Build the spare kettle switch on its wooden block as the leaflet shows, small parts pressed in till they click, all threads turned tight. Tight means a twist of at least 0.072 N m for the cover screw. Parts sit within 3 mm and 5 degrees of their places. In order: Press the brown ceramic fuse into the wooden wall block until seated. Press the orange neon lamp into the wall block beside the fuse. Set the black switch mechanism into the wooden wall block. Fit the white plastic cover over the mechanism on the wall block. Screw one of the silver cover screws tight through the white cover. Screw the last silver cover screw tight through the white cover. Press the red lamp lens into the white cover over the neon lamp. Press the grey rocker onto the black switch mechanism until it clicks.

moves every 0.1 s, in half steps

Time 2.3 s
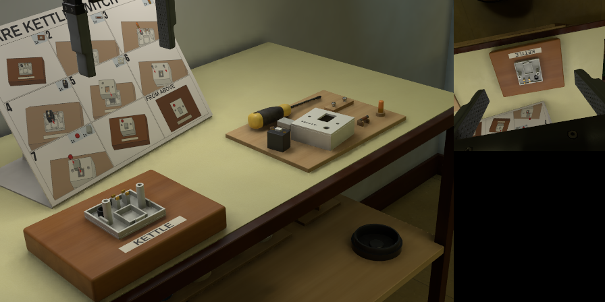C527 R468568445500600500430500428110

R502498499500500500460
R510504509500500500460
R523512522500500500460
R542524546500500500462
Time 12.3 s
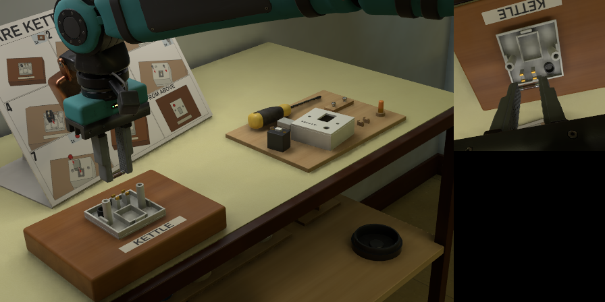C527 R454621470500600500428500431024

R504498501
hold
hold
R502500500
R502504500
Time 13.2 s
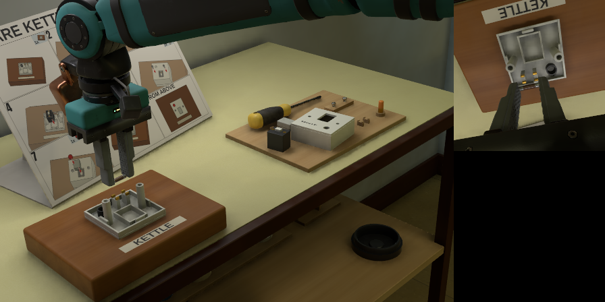C527 R454623470500600500428500430024

R502512499
R502512500
R502510500
R502510500
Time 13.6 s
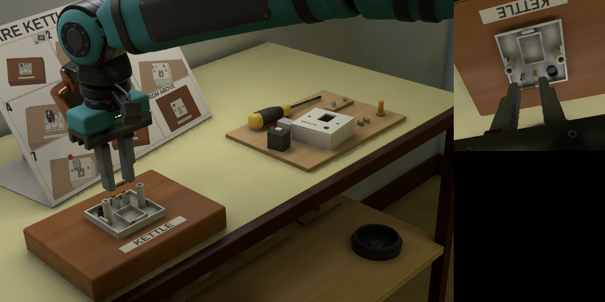C527 R454625470500600500428500430024

R502510499
R502512499
R502512499
R502510500
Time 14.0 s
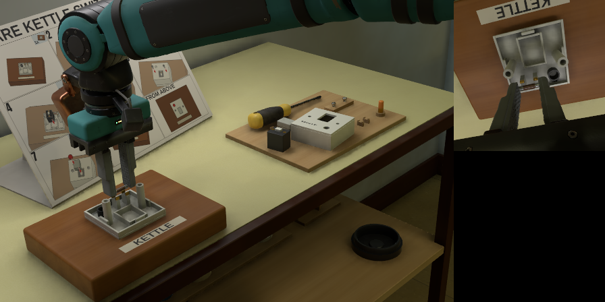C527 R454627470500600500428500430024

R502506500
R502504500
R502504499
R502506499
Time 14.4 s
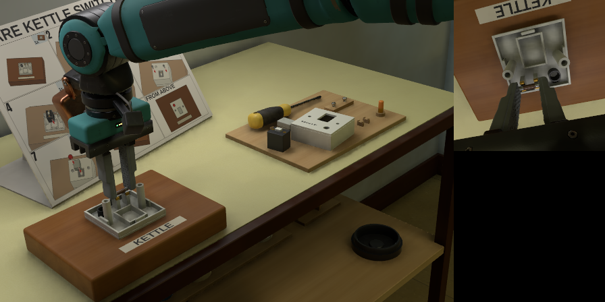C527 R454628470500600500428500430024

hold
R502496499
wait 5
R502500499
R502506499
R502510499
R502514499
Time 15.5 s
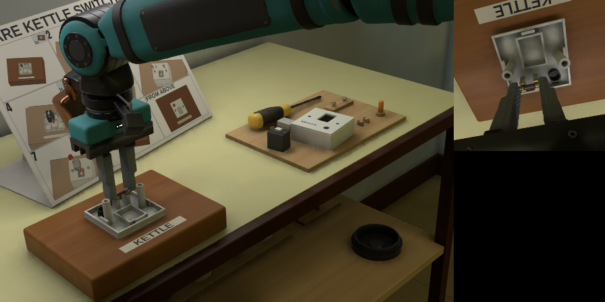C527 R454628470499600500428500430024

R502514499
hold
R502510499
R502506499
R502502499
R502500499
hold
hold
R502498499500500500500
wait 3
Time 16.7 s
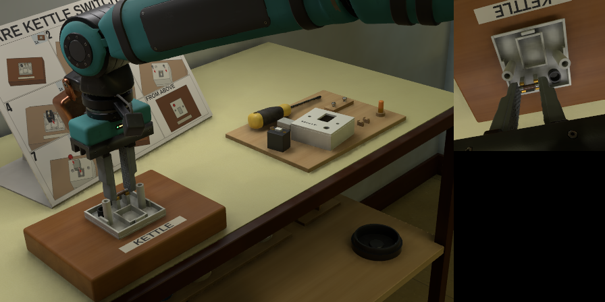C527 R454629470499600500428499430024

hold
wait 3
R502498499500500500510
R502498499500500500509
hold
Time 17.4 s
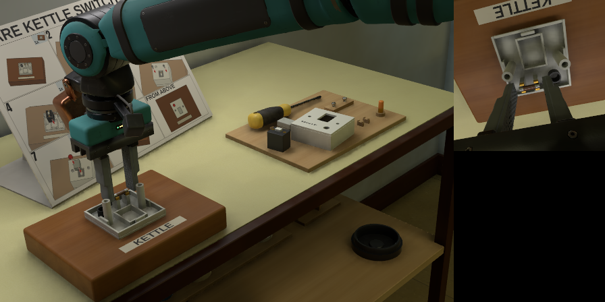C527 R454629470499600500428499430033

R502492500
R502486500
R511472507
R526456519500498500500
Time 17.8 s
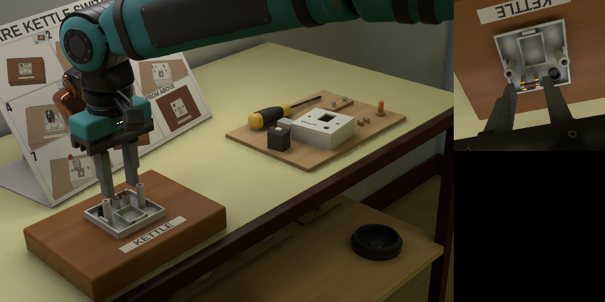C527 R455626471500600500428500430033

R554448540500490500500
R582448561500480500500
R602458577500470500500
R613470586502466500500
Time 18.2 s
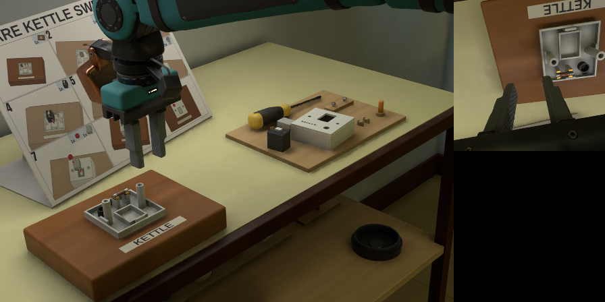C527 R467619480499600499436499423033

R618484589502464499500
R619490591502462499500
R621498592500462498500
R619502591500460498500
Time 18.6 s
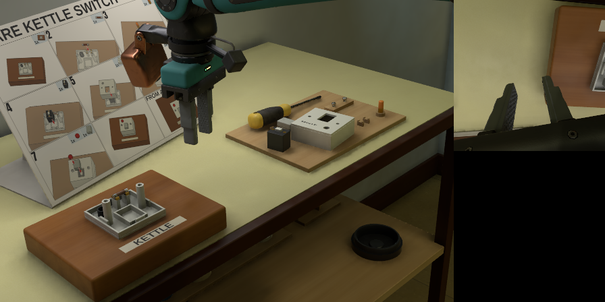C527 R486618495500600500454500411033

R619504591500462500500
R619506591500462500500
R619510591500462500500
R619512591502462499500
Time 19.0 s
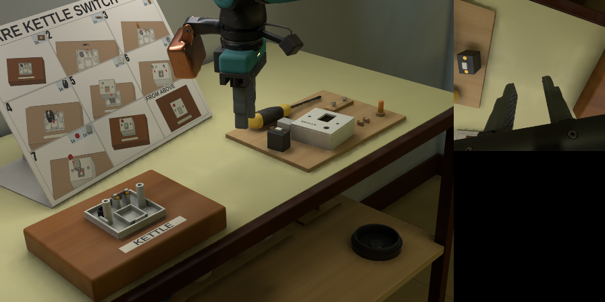C527 R504619509499600499473499404033

R620514590502460499500
R620514590502460499500
R620514590500462498500
R619514591500462498500
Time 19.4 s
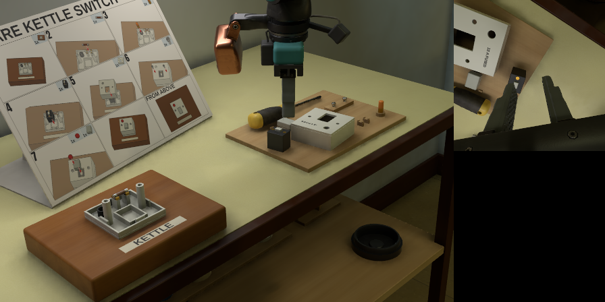C527 R523622524499600500495500400033

R618516591500462498500
R618516591502462499500
R618516591502462500500
R618516591502462500500
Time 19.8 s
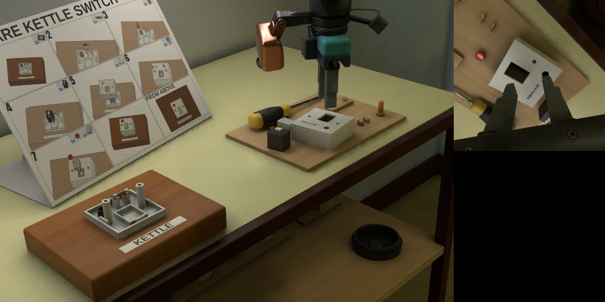C527 R542625538499600500516500401033

R618516589500462498500
R616518589500462498500
R609518583500464498500
R597518574500470498500
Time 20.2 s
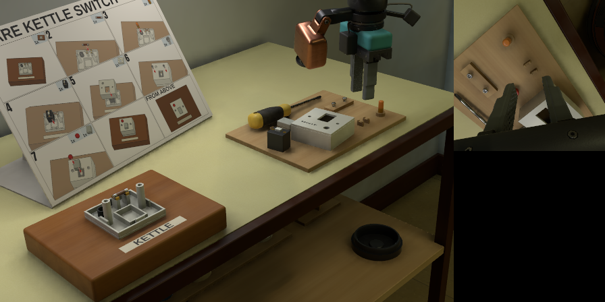C527 R560628553499600499536500407033

R576514558502478499500
R556512541502486499500
R537508526502492499500
hold
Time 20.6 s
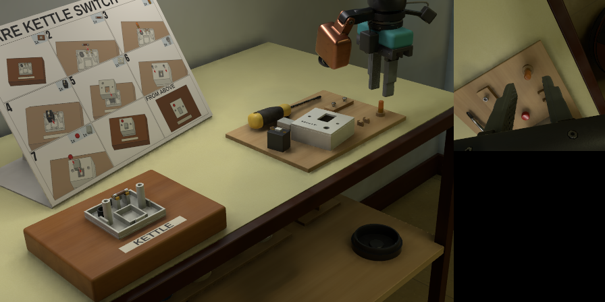C527 R568630559500600500543500410033

R509500504500498500500
R502498500
hold
hold
hold
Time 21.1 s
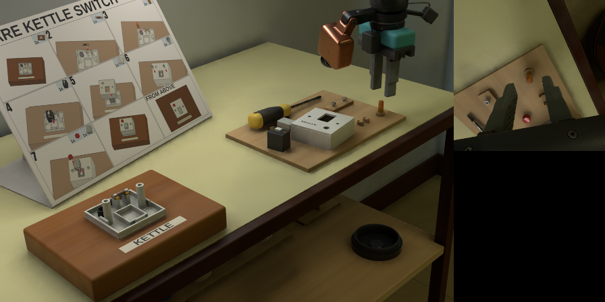C527 R569630560500600500544500410033

hold
R499496496
R497496495
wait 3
R501498496500498500491
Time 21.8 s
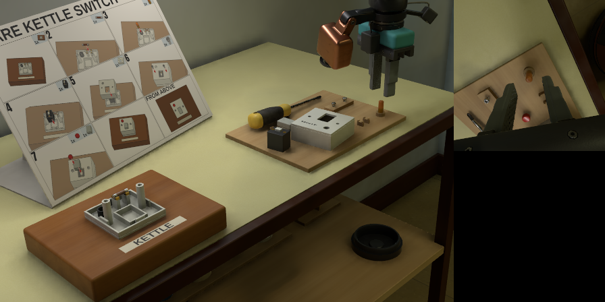C527 R569630560500600500544500410033

R500498498500486500500
R500500498500470500500
R499506498500462500500
R499512498500462500500
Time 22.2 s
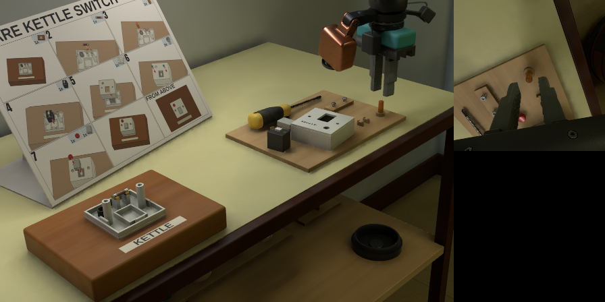C527 R569631560500600500554500416024

R499522498500472500500
R500530498
R500532498
R500528498
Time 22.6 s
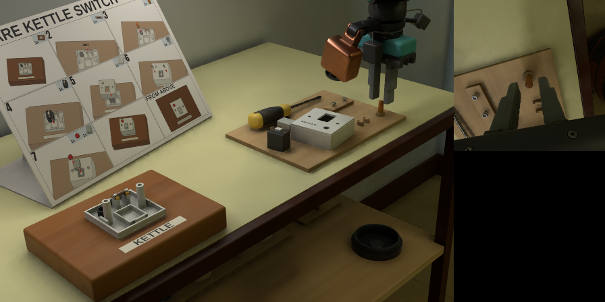C527 R569635560500600500564500423024

R500518498
hold
hold
hold
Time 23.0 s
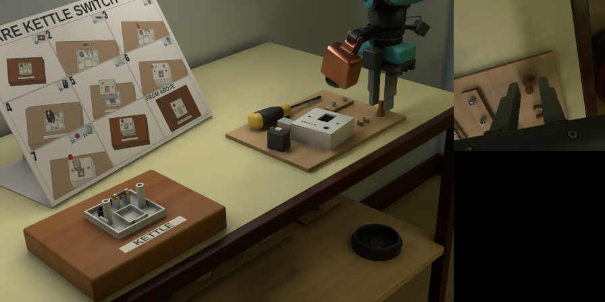C527 R569638560500600500564500423024

hold
R501496496500500500475
hold
hold
R499498498
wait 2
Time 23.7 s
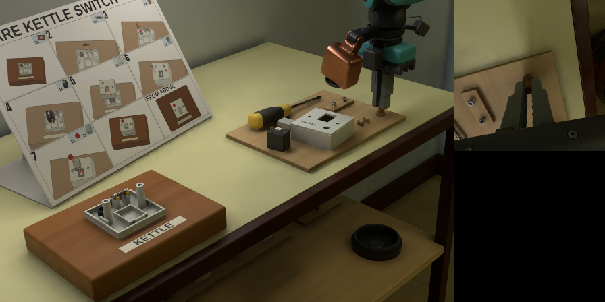C527 R569638560500600500564500423008

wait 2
R500490498
R500476498
R488460489
R468446471502498500500
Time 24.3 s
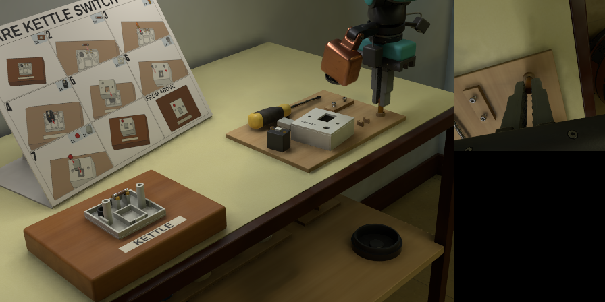C527 R569635560500600499564500423008

R440444450502494500500
R416448432500488500500
R400458420500482500500
R394466414500480500500
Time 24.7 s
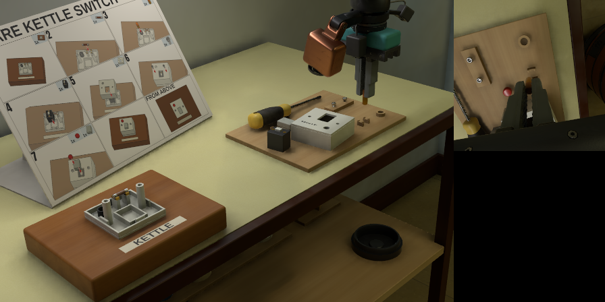C527 R557627551500600500568500426008

R391470409500480500500
R389474409500480500500
R387478408500480502500
R387480408500480502500
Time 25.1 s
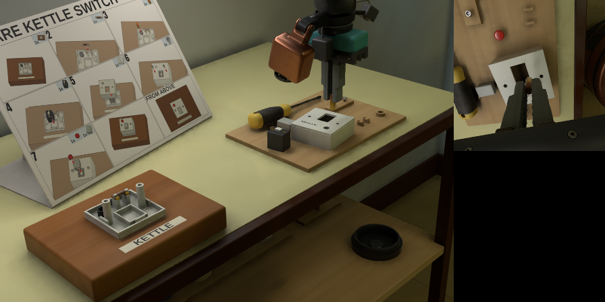C527 R540624537501600501575500434008

R387482408500480502500
R387482406500480502500
R387484408498480501500
R387484408498480501500
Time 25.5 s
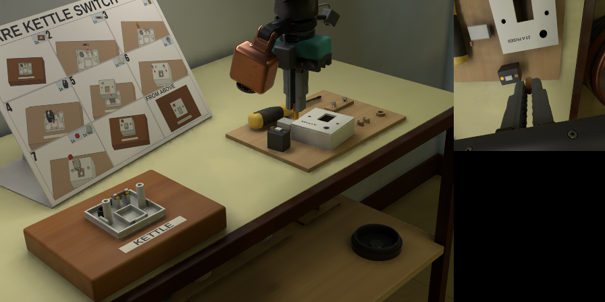C527 R522621523500600500582500443008

R387486408500480500500
R387488408500480500500
R387488406500480500500
R387488408500478502500
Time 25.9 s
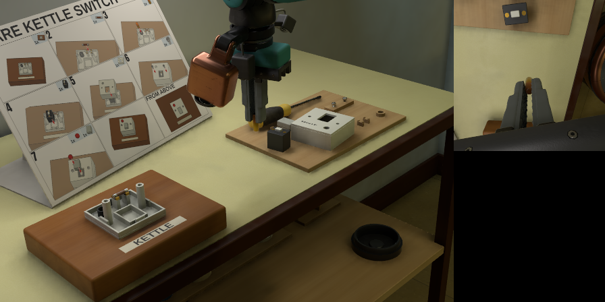C527 R504619509501600501588500452008

R387488408500478502500
R387488408500478502500
R387490408498480501500
R387490408498480501500
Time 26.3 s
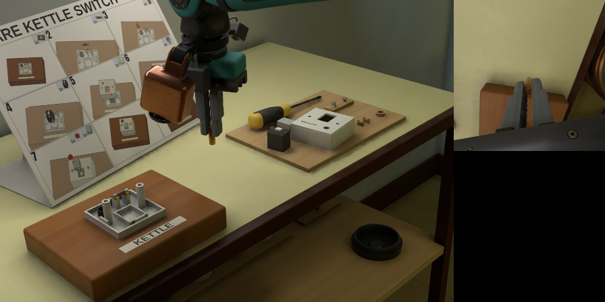C527 R486618494500600501593500463008

R387492408498480501500
R387492408500480502500
R387494408500480502500
R386496410500480502500
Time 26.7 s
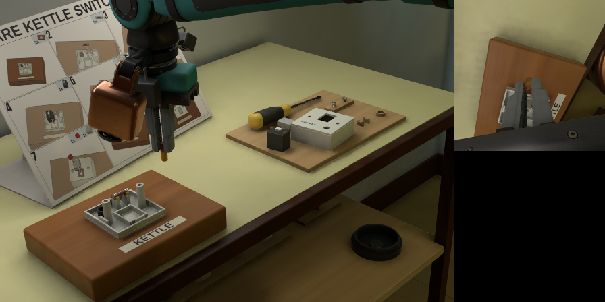C527 R468617480500600500596500473008

R395496416500480502500
R407498425500484500500
R424502440500488500500
R443504455
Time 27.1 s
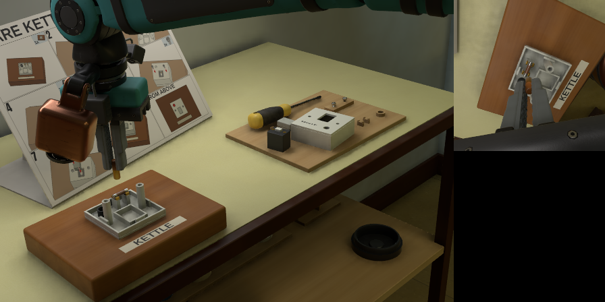C527 R453617468500600501598500482008

R464504470498496501500
hold
hold
hold
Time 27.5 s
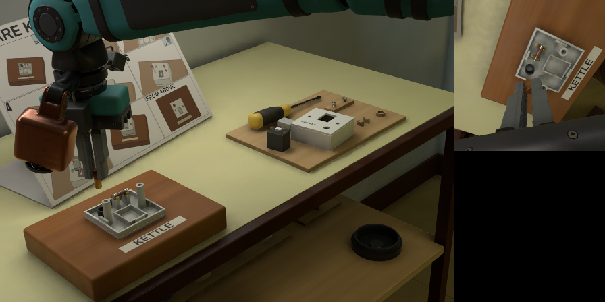C527 R448618464500600500599500484008

R500498498
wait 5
R504498501
R505498503
hold
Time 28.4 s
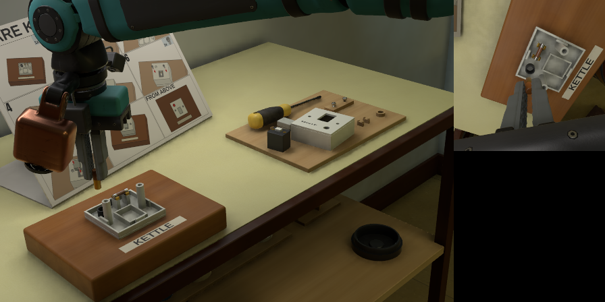C527 R448618464500600500599500484008

hold
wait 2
R502500499
R503504497496500501500
R503508497
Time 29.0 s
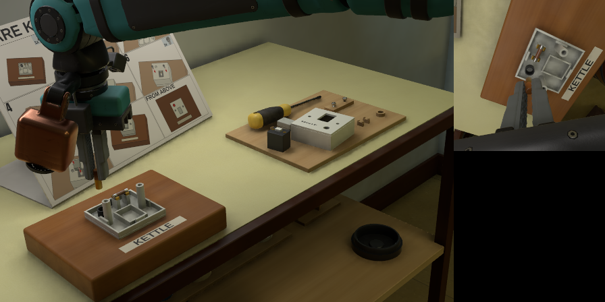C527 R448618464500600499599500484008

R502512499
R502512499
R502512500
R502512499
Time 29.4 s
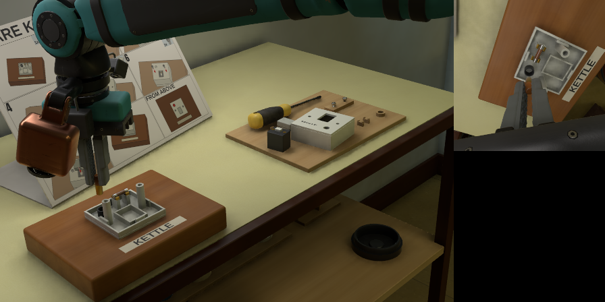C527 R448620464500600498599500484008

R502512500
R502512499
R502512500
R502512499
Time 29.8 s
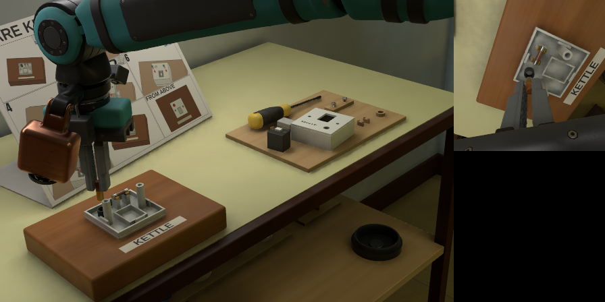C527 R448623464500600498599500484008

R502512500
R502512499
R502512500
R502510499
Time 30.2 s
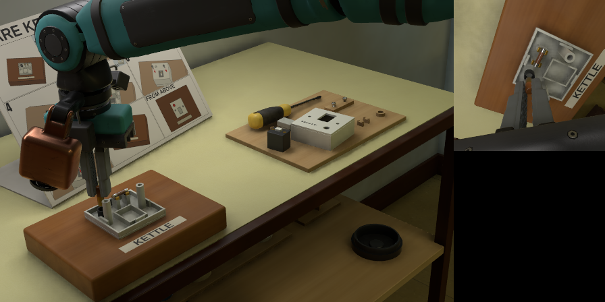C527 R448625464500600498599500484008

R502508499
R502506499
R502506500
R502504500
